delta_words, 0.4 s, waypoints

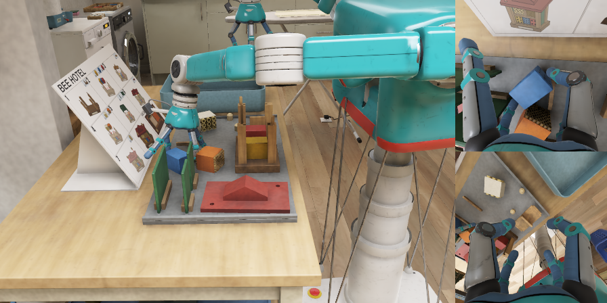R 56 272 1212, 0 100 0, 100 0 -1, 70, tips 0 -42 123, 41 0 123, 0 41 123, -41 0 123. L -145 467 923, -20 97 -17, -70 -2 71, 68, tips 0 41 123, 93 0 111, 0 -41 123, -93 0 111. Base. Camera 515, -2 45 89, 100 4 0

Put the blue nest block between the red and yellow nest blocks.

R right 1 tipright 1 close 1t500499500i500500500m500499500r500500500 L down 1 cw 1 close 12t500493500i503500497m500507500r497500497 B501500500
